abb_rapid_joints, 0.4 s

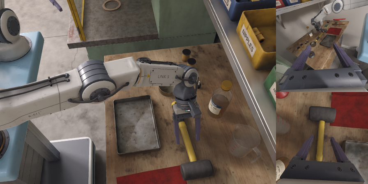R joints -17 84 36 -31 71 -63, 861 -134 57, 3 -50 -87, -100 -5 0, 61. L joints 78 26 125 44 89 17, 487 344 337, 56 -75 -35, -82 -57 -7, 80. Torso joints 882. Camera 699 -464 850, 1 57 -82, 99 -10 -6
T_ROB_R: MoveAbsJ [-16.7,83.7,36.4,-31.0,70.6,-63.1], vmax, fine, tool0;
T_ROB_R: g_MoveTo 61.1;
T_ROB_L: MoveAbsJ [78.1,26.3,124.9,44.3,89.4,16.7], vmax, fine, tool0;
T_ROB_L: g_MoveTo 80.0;
Set_torso [882.4];

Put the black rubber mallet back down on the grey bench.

T_ROB_R: MoveAbsJ [-19.6,69.3,53.8,-30.7,69.4,-59.3], vmax, fine, tool0;
T_ROB_R: g_MoveTo 79.7;
